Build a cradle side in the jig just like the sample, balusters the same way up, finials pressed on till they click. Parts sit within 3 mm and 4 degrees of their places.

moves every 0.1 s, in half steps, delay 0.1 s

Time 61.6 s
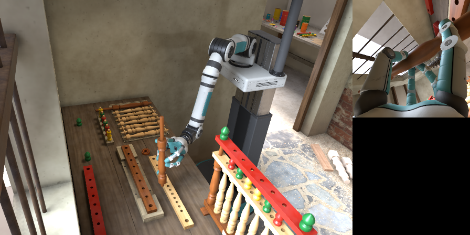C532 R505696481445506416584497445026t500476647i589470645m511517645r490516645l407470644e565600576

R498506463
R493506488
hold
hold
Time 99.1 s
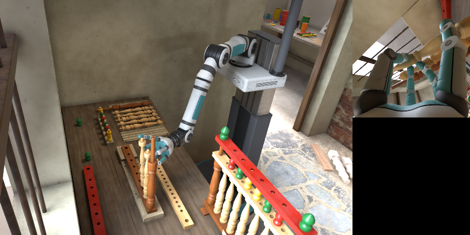C532 R485694483433502426574498433021t500482644i590471645m512514646r487514646l404469642e560608577

R496502503
R496500503
Rm493477486r508473482
R501498503
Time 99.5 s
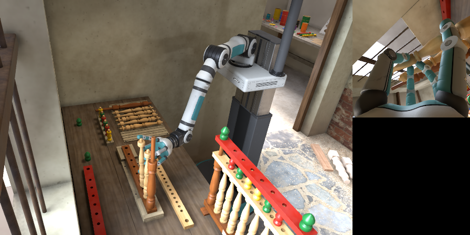C532 R484695483433502426574498433021t500482644i590471645m512514646r487514646l404469642e560610577

hold
hold
Rm492477485r509473481
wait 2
R501500503
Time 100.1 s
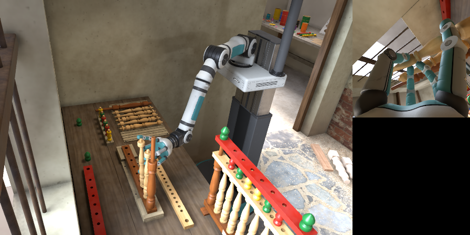C532 R484695483433502426574498433021t500482644i590471645m512514646r487514646l404469642e560610577

R500504504
R500508504m492477485r510474481
R501508503
R501506503
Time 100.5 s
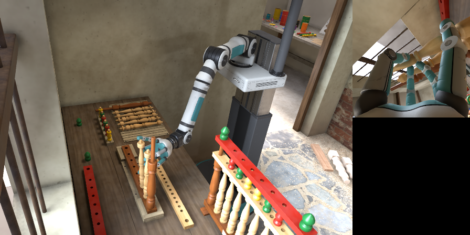C532 R484697483433502426574498433021t500482644i590471645m512514646r487514646l404469642e560611577

R501504503
R501502503m491477484r511474480
hold
R503498504
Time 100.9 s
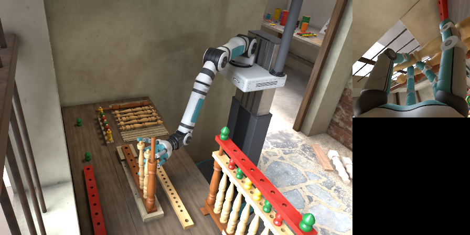C532 R484698483433502426574498433021t500482644i590471645m512514646r488514646l404469642e560613577

Rt500530478
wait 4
Rm490477484r512474480
hold
hold
R505502504499500502500t500525484i499501500m492480488r510477484
R508506506497500505500t499521488m495484491r507480488
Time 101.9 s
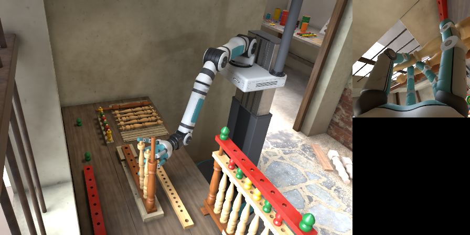C532 R484698483433502426574498433020t500482644i590471645m512514646r488514646l404469642e560613577

R508508506497500505500t499518490m496486493r506482490
R506506505497500505500t500513493m497491495r505488493
R505502504t500505498m499497499r501496498
Rt500500499m500501500r500501500
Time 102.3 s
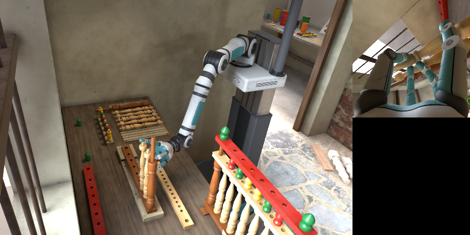C532 R486700484433498426574500433021t500480646i589472645m511514646r487514646l404469642e560616577

Rt500500499
Rt500500499m501500500r500501500
Rm502500500r499500500
Rt500498500m503502500r498502500
Rt500492500i508497496m506508500r495507500l494498496
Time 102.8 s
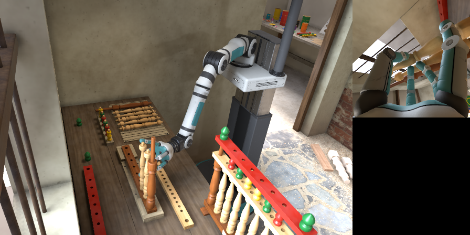C532 R486701484433498426574500433025t500479645i589472645m512515646r487516647l404469642e560617577

Rt500491501i513495493m505508500r496508500l491497493
Rt500494501i513495492l488496491
Rt500498501i513496491l491497493
Ri511496491l492497493
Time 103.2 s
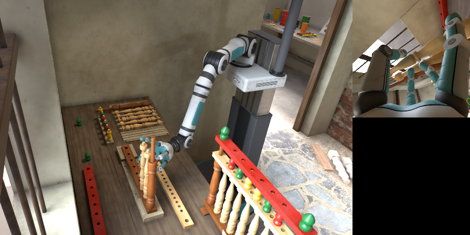C532 R486701484433498426574500433041t500471646i600467639m517523646r483523647l396466637e560617577

Ri509497493
Ri506498495l497499497
Rl497499497
hold
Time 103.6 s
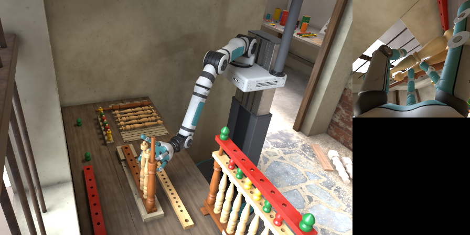C532 R486700484433498426574500433043t500470647i612463630m518524646r482524647l390464632e560617577

Ri501500499
Rl497499497
R503496504
R507496508
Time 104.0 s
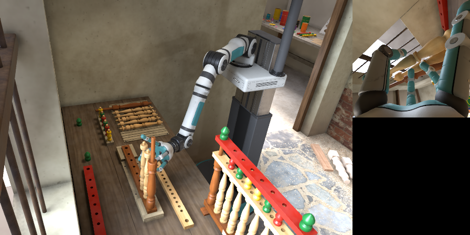C532 R486700484433498426574500433043t500470647i611464631m518524646r482524647l389464631e560617577

R514496516
R525498530
R534498545t500501500r501499500l498500498
R526498557499502493500m499500500
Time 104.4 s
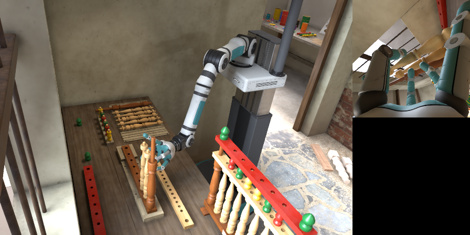C532 R489701487433498426574500433043t500470647i611464631m518524646r482524647l389464631e561614577

R506498565500504487500t500507497i500500499m496496498r504495497l500500499
R478500576499508479500t500502500i502499498m499499500r501499500l498499497
R457502584496512471500t500503499i502499498m499498499r502497499l497499497
R448500588496516467500t500497501m501502501r499502501
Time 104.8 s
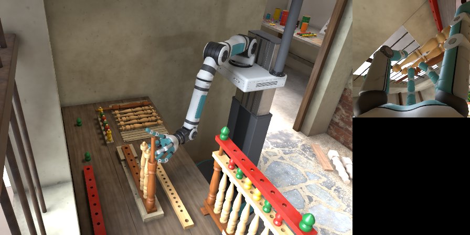C532 R490701500430504428571493430036t500475645i610464632m516522645r485521645l392465633e558605579

R452500590495516464500t500498501m500500501
R456502590494518466500
R461502590493520468500
R464502587492520467500l496499496
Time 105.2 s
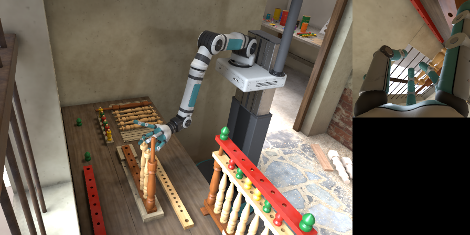C532 R479702520425520436558473423039t500472646i611464631m516522646r484522646l391465632e552595587

R467502586490520466500
R472502584489520468500
R476502582490520471500
R478504576489522472500
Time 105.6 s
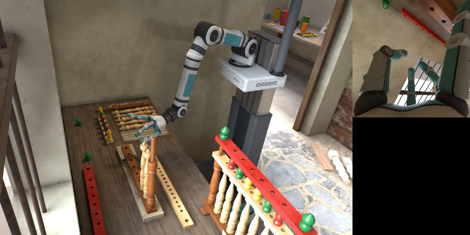C532 R472704538423534446538455419039t500472647i611464631m516522646r484522646l390465632e547586596

R479504574487522472500
R483504572487522472500
R486504569487524472500
R488506565486524473500
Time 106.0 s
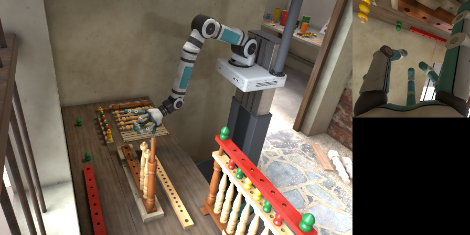C532 R468705554424546454514442419039t500472647i611464631m516522646r484522646l390465632e544581603

R489506564486524473500
R493508561486524473500
R494506557485526475500
R495508556485526475500
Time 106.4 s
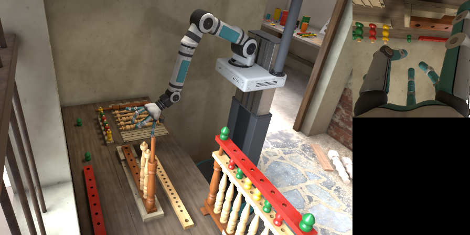C532 R466708568427557462487434426039t500472647i611464631m516522646r484522646l390465632e542576610

R496508554485526475500
R495508551485526475500
R497508547485526477500
R498508546485528477500
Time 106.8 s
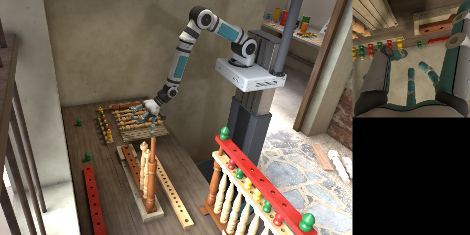C532 R465710579431566469461431439039t500472647i611464631m516522646r484522646l390465632e541573615

R501510543486528478500
R502510541486528478500
R503508539486528478500
R501508538486528478500
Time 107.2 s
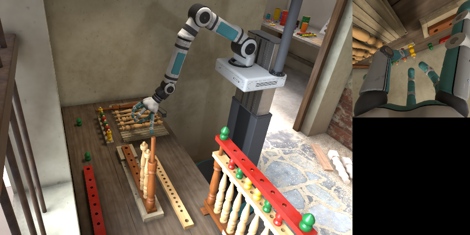C532 R465713589438574475438434457039t500472647i611464631m516522646r484522646l390465632e540572620

R502510537486528478500
R503510535487530480500
R504508533487530480500
R507510532490530480500
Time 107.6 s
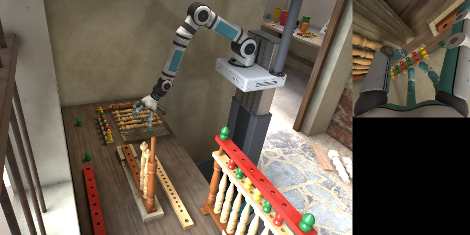C532 R466715596445581480422442479039t500472647i611464631m516522646r484522646l390465632e539571623

R507510532490532480500
R506510529490532480500
R504508529490532480500
R507508528491532482500
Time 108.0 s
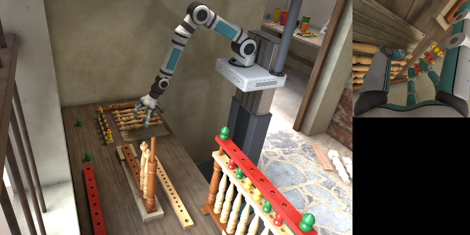C532 R467718603454587485411454504039t500472647i611464631m516522646r484522646l390465632e538571626

R507510526491532482500
R508510524494532481500
R507508526494532481500
R507506526493534483500
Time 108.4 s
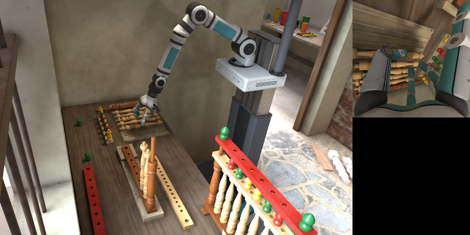C532 R469721608463592489410467528039t500472647i611464631m516522646r484522646l390465632e537572628

R507506523494534484500
R509508522497534483500
R509508522497534483500
R507506521499536484500
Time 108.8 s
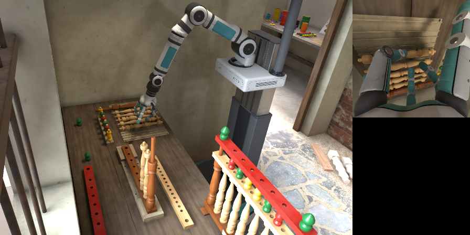C532 R470723613473596493417480552039t500472647i611464631m516522646r484522646l390465632e535573630

R508504520499536484500
R506504519501536485500
R508504520501536485500
R508504520502534487500
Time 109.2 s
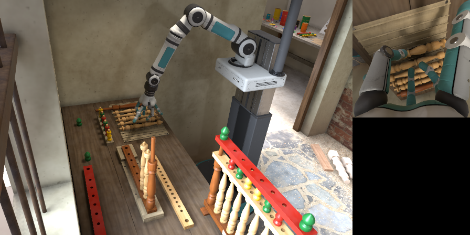C532 R472724617484599499432490573039t500472647i611464631m516522646r484522646l390465632e534575631

R509504518502534487500
R506502514503532488500
R505500513503528490500
R504500511503520493500
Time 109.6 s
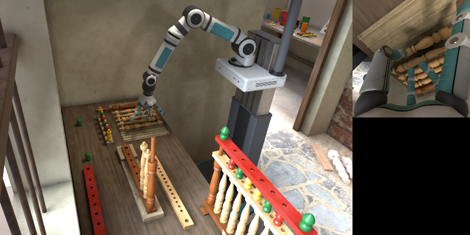C532 R474725621494600503452494587039t500472647i611464631m516522646r484522646l390465632e533577632

R505500509503514495500
hold
hold
R502498501
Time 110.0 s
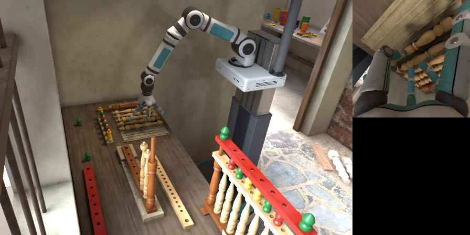C532 R475726622498600505462495592039t500472647i611464631m516522646r484522646l390465632e532579632

hold
hold
hold
hold
R502500501
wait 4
R502498501
hold
hold
hold
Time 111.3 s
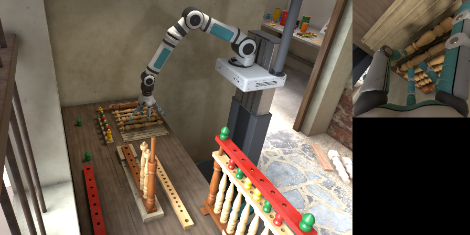C532 R475726622498600505462495592039t500472647i611464631m516522646r484522646l390465632e532579632

R502510501
R502524501
R501540503
R501550503
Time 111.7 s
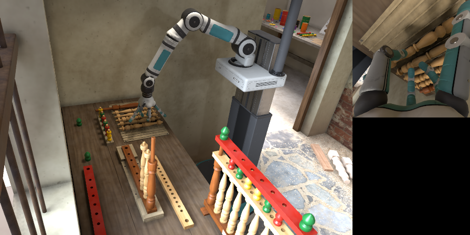C532 R475729622498600505462495592039t500472647i611464631m516522646r484522646l390465632e531581632

R503550504499500502500
R501544503
R501530503
R501518503
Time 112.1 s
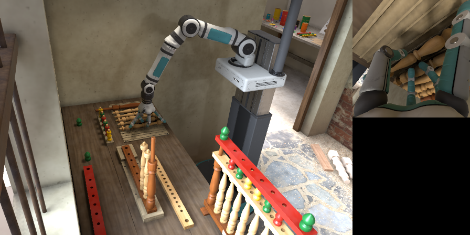C532 R475740622498600505462495592039t500472647i611464631m516522646r484522646l390465632e528589631

R501506503
hold
hold
Rt500502500m499499500r500499500l497499497
Rt500505500m497496500r502497500
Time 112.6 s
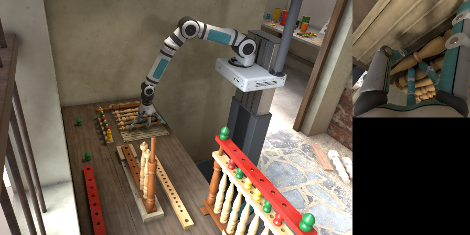C532 R475742623498600505462495592039t500472647i611464631m516522646r484522646l390465632e527591631

Rt500508500m495493500r505494500
Rt500510500m494492500r506492500
Rt500505500m497496500r506491500
R502500501t500506497m497495497r502496498
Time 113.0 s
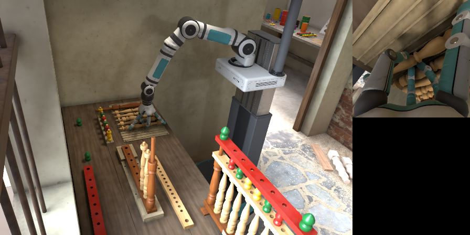C532 R475741623498600505462495592026t500480648i611464631m512518648r487518647l391465632e527591631

Rt500518488i499501501m491485489r509487490l499499499
Rt500529479i496502503m485478482r514479482l502500502
Rt500531476i494502505m485476481r515477481l505501504
Rt500531477i494502505m489476484r512477483l507502505
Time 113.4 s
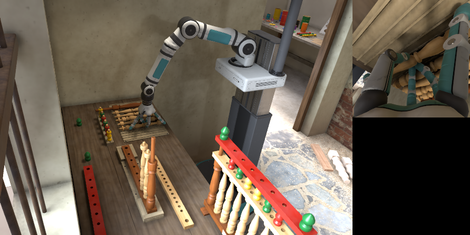C532 R475742623498600505462495592019t500482646i607466635m507516644r493516644l392465633e527592631

Ri496501503r509477485l506502505
Rm491476484r508477485l506502504
Ri498500501m492475484l506502504
R502498501r507476485l504502503
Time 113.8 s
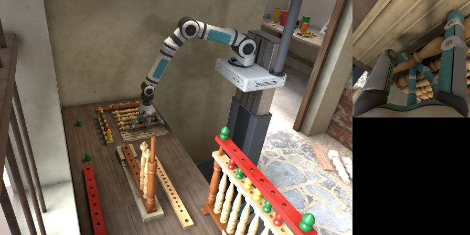C532 R475742623498600505462495592019t500482645i601467639m507516644r493516644l400467639e527592631

R502490501i498501501m493475484l504502503
R502478501500498500500i497501502m493474484r506476485l503501502
R503458499t500531477i496502503l501500500
R500444496499494502500i496501502m494474485r505476486
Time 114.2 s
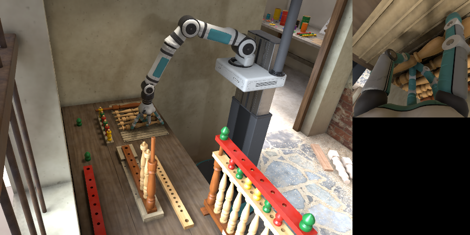C532 R475739623498600505461495592019t500482645i598468641m507515644r493516644l404469643e528590631

R498452490497484505500t500531476i498501501l501500500
R494470486496472509500m495474484r504476486l503501502
R491482482497466512500i498501501l504501502
R490484480496464513500
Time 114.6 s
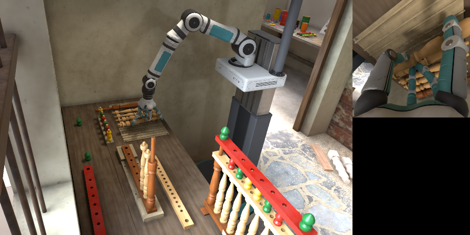C532 R474730620492600502448494585019t500482645i595469643m507515645r493516644l406469643e531582631

R490484480497464516500m496474484r503475486
R490484480497464516500i498501501l502501501
R490482480499464515500i498501501m497474485r502475487l502501501
R491480478501466516500
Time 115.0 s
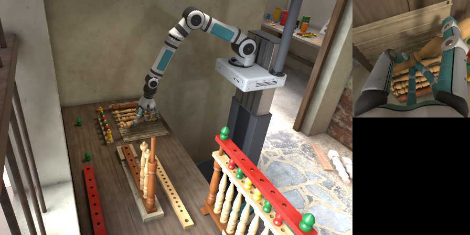C532 R471727615481598497428489568019t500481646i592470644m507515645r492515644l409470644e533578630

R491480478500466518500i498500501m498474485
R492480476500466518500
R490480475503466517500m499474485r501476487l501500500
R492480476505466518500
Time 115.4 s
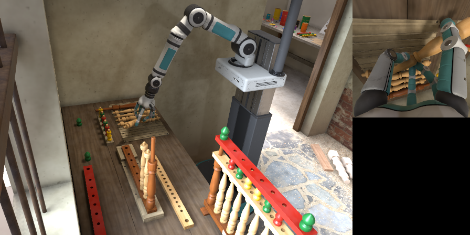C532 R468723609470595492415478548019t500481646i591471645m507515645r492515644l410471645e535575629

R491478473506466519500m500474486r500475487
R492476471506466519500
R493476472506466519500r499475488
R493478472506468521500
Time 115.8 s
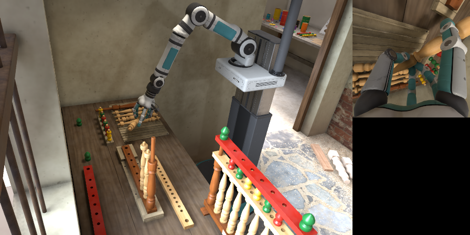C532 R465719603461591487410464523019t500481646i590471645m508514645r492515644l411471645e537573627

R494478471507468521500m501474486r498475487
R493476468510468520500
R494474466510470520500t500532475m502474486r497475487
R496476467510470520500
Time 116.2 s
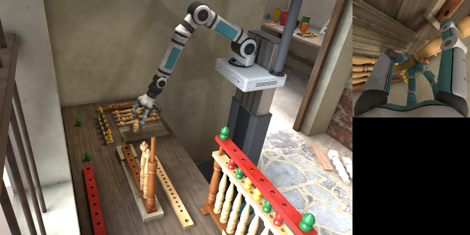C532 R463714596451585483414450499019t500481646i590471645m508514645r492515644l411471645e539571624

R498476468510470520500m502474487r496476488
R497474465509470522500
R497474465511470523500
R498476463513470524500t500533475m504474487r495476488
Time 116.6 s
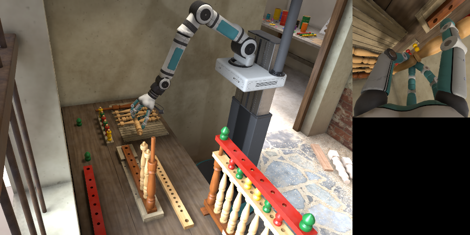C532 R462709588442578477426438476019t500481646i590471645m508514645r492514644l411471645e541569621

R499476462513472524500
R500476460514472522500
R502474459514472522500m504474487r494476488
R502474459513472524500
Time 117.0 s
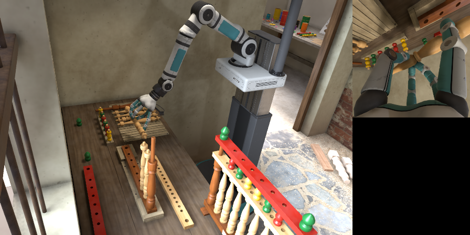C532 R461704579435571472445431454019t500480646i590471645m509514645r492514644l411471645e543568618

R503476457513474524500t500533474m505474487r493476489
R504478455515474525500
R507478454514474527500
R507478454514476527500
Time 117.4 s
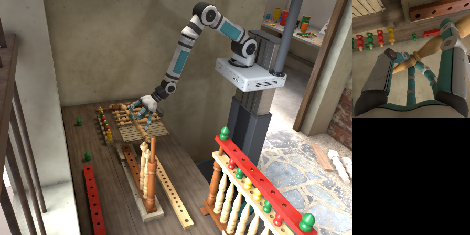C532 R461699569429562465469429437020t500480646i590471645m510513645r489514644l411471645e545569614

R508478451515476525500
R509478449514476527500
R512478448516476528500t500534474m505475488r495476489
R513480446516478528500
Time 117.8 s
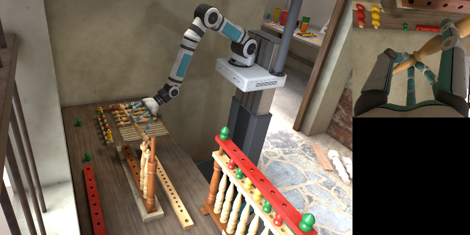C532 R463694557425551459495433426020t500480646i590471645m510513645r489514644l411471645e547570609

R514482444516478528500
R516486443515480529500
R517484442513480528500
R519486438515480529500m501475486r499476487
